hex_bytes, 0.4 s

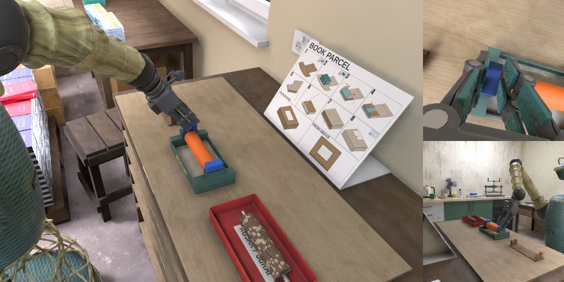R -62 566 852, 53 81 23, 39 0 -92, 21. Camera 675, 1 60 80, 100 -1 0

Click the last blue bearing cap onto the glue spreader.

7B58098B7800800800E6A
